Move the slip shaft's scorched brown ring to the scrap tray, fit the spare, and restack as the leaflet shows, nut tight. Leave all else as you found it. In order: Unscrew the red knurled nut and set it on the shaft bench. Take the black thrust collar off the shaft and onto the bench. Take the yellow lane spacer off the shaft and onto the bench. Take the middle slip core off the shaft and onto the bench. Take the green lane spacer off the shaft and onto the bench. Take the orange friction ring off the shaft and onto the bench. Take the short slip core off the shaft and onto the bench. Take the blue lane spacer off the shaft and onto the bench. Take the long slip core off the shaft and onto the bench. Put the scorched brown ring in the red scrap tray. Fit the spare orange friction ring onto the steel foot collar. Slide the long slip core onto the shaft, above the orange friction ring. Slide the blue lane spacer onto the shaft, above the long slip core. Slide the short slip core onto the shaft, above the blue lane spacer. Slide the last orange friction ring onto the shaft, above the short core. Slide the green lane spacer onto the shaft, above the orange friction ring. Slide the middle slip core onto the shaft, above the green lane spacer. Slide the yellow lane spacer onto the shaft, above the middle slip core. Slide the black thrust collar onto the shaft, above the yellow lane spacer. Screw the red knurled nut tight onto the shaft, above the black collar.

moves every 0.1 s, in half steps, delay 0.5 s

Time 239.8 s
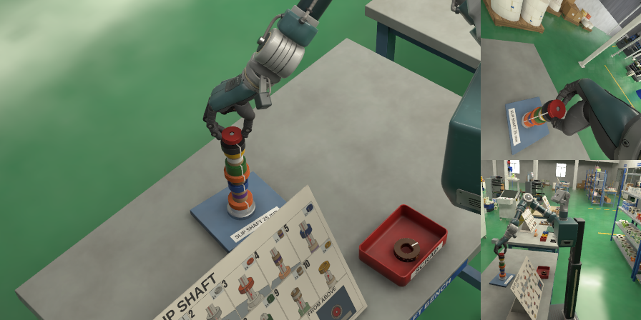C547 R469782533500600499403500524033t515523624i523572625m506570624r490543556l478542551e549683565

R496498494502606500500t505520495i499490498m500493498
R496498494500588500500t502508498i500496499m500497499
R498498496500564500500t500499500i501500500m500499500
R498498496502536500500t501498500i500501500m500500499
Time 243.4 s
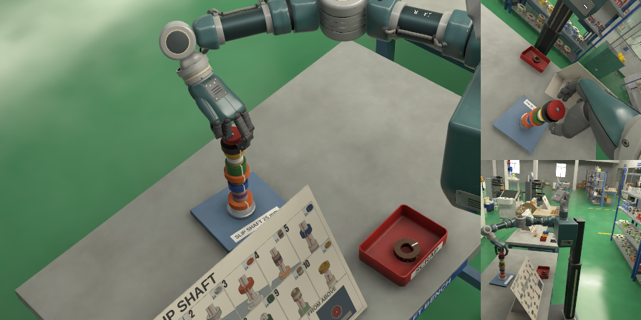C547 R469782532499600498578499437054t515512625i523581626m507582625r490540566l478539559e528729558

Rt504541483i498477494m499482493r500500497l501500497
R504498500502526500500t504539483i498477493r500500497
R506498498502570500500t505539483i498475492m500481493r500500497l501500498
R506498498500598500500t506536486i498477494m500483494r500500497l500501498
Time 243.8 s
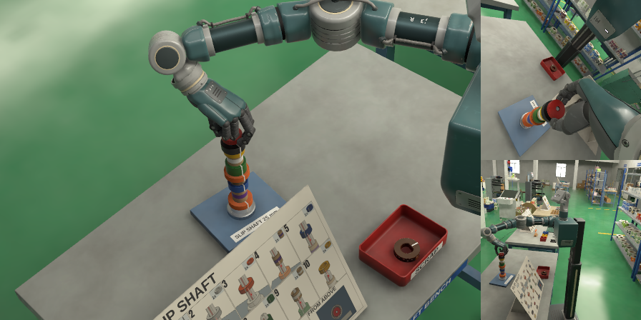C547 R469782532500600499591500460037t515520625i524573626m507571625r490540566l478539559e523727548

R504498498500608500500t506533488i498481495m500486495r500500497l500500498e560498596
R504500498500610502500t507529490i497485496m500489496l500500498
R504500496500608502500t507523494i497488498m500492498r500501497l500501498e576490593
R504500496498608502500t507519496i498490498m500494499l500501498e577480581
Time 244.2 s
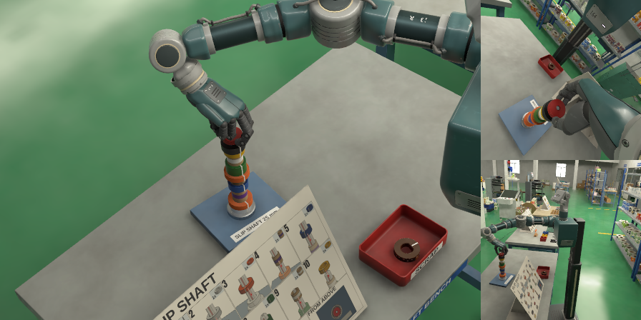C547 R468782532500600501585500448032t513524624i524573625m505570624r490540562l479539556e524726549

R504500496498610500500t507517496i499491498
R504500496500604500500t507516496i499492498m500495499r499501499l500501499e569458550
R504500494500596502500
R506500494500588502500t507522495i499489498m500492498r500502499e532422506
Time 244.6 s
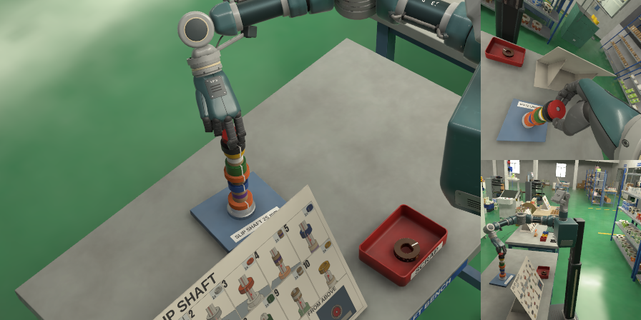C547 R468782533500600501524501403033t511523624i524571625m506569624r490540559l479540553e535726569

R506500492500576502500t507527492i499486496m500490496
R504500492500564500500t508529491i498484496m500489496
R504500492500558500500e484396439
R505500490502554500500i498485496e472382406
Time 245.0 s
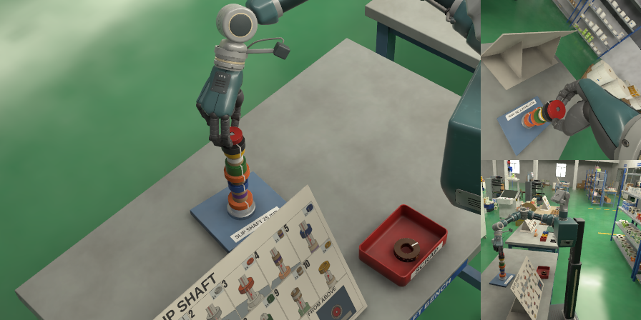C547 R468782533500600501450501413034t512522624i523572625m506570625r490541557l478541551e551719583

R503500492502546500500e469394394
R504498494502540500500t508527492e475432416
R504500494500536500500e485470455
R504500492500536500500t508526493i498486497m500491497e493500492
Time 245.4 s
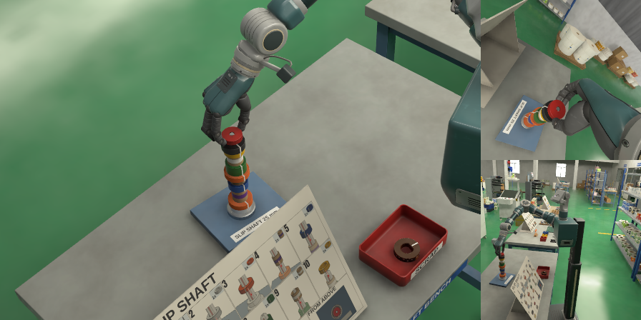C547 R468782533500600500416500446033t512523624i524571625m506569625r490543556l478542551e555701581

R504500492500538500500t508524493i498487497e497518514
R503500490502556500500e492540530
R501500490502580500500t507523494m500492498e478560533
R501500490500598500500t506524493e461572520
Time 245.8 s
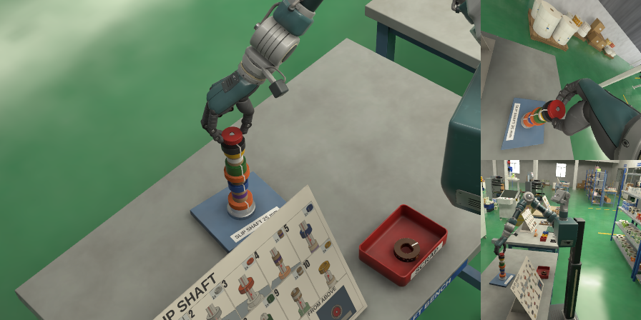C547 R469782533500600500402500482033t513522624i523571625m506569625r490543556l478542551e550680563

R499500490500606500500t506525493i499486496m499491497e448576499
R497500490502608500500e441590488
R497500490502608500500e438584472
R499500492502608500500e441556450
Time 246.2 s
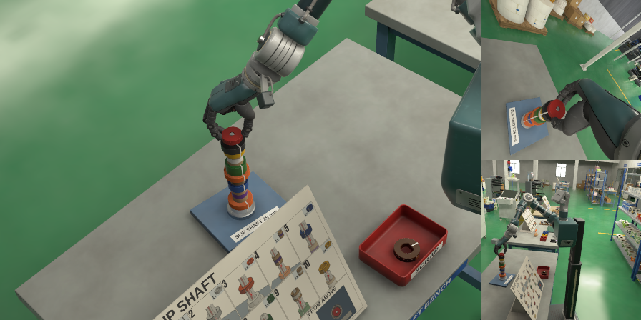C547 R469782533500600500401500510033t515523624i523572625m506570625r490543556l478542551e550683564

R496500494502608500500e446538438
R496498494502594500500t504512498i499493499m500496499
R496498494500572500500t500499500i500499500m500500501
R498498496500544500500i500501500m500501500
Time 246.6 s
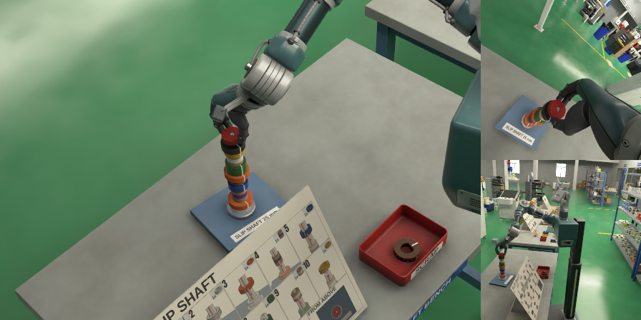C547 R469782533500600500442500582033t514523624i523572625m505569625r490543556l478542551e540699566

Rt501498500i500501500
R500500496500478500500t501498500i500502500m500501499
R500500496500432500500t501497500i500503500m500502500e524474530
R500498498500402500500t501491500i500509500m501509500r500498503l500499503
